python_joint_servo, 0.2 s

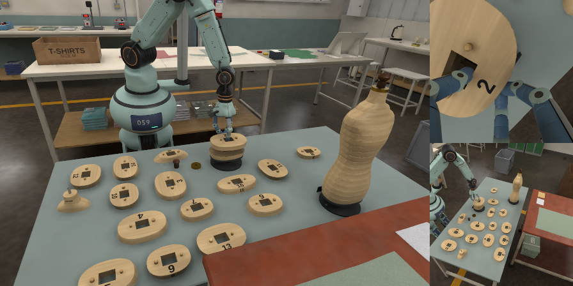R joints -45 34 118 -21 22 -118, 295 306 112, 5 0 -100, -100 -2 -5, 24, tips 0 -47 146, 5 4 145, -7 4 145. Torso joints 275. Base. Camera 1237 -63 635, -82 29 -49, 31 95 3
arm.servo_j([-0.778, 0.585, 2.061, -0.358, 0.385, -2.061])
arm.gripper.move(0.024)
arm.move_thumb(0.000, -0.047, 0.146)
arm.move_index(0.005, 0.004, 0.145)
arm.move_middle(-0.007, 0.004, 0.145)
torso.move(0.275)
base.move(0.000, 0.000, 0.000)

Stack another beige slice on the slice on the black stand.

arm.servo_j([-0.774, 0.595, 2.070, -0.395, 0.360, -2.020])
arm.gripper.move(0.009)
arm.move_thumb(0.000, -0.022, 0.140)
arm.move_index(-0.010, -0.014, 0.131)
arm.move_middle(0.009, -0.012, 0.132)
